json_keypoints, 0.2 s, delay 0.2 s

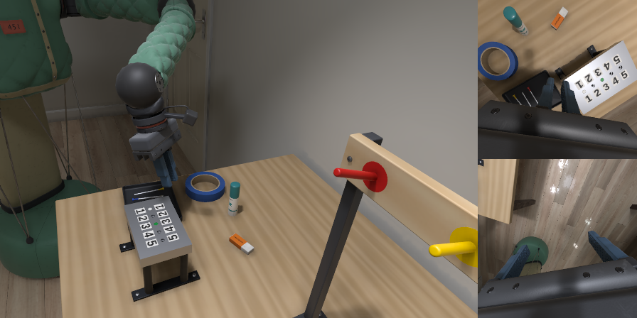R 626 -573 320, 0 0 -100, 0 -100 0, 110. L 936 -213 151, 28 4 -96, 17 -98 1, 15. Camera 1335 -668 583, -39 76 -53, 86 50 9
{"right": {"points": [626.7, -573.7, 439.7, 626.4, -508.5, 319.8, 626.4, -638.5, 319.6]}, "left": {"points": [901.9, -217.9, 265.6, 939.1, -229.9, 150.8, 932.9, -195.1, 150.5]}}

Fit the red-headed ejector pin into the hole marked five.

{"right": {"points": [626.2, -573.0, 439.9, 626.1, -508.0, 319.9, 626.1, -638.0, 319.8]}, "left": {"points": [937.1, -144.4, 247.1, 924.4, -172.4, 129.8, 906.2, -142.1, 129.9]}}
